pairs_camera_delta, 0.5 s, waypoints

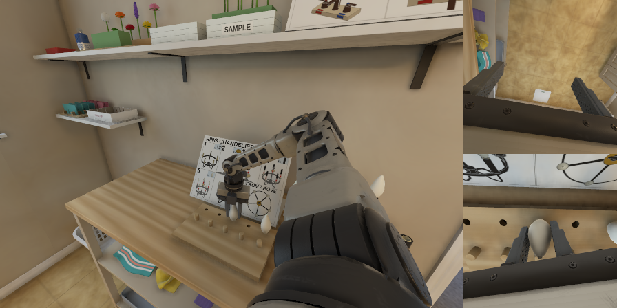R 9 227 703, 0 91 41, 97 9 -21, 33. L -347 47 39, 0 91 41, -47 36 -81, 110. Base. Head -62 24. Camera 1386, 0 -91 -41

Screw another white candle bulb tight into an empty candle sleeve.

R: position x=-1 y=-34 z=-15 rotation rx=-0.1 ry=-0.2 rz=+0.4 grip=-3 | L: position x=+0 y=+0 z=+0 | base forward=-1 left=+0 turn_left=+0.0
